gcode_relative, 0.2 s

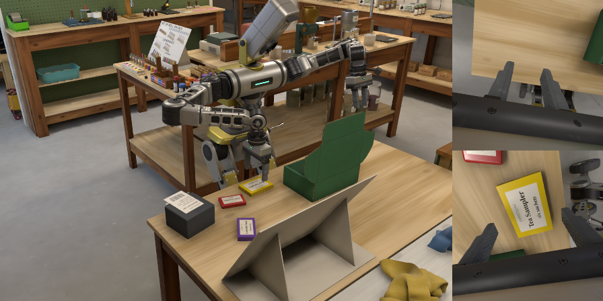R 398 -252 72, 0 0 -100, -100 3 0, 95. L 404 290 215, 26 -1 -97, 0 -100 0, 40. Base. Camera 1436 -1091 842, -74 50 -46, 57 82 -1

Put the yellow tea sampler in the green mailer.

T1 G91 G1 X0.1 Y0.3 Z-3.0
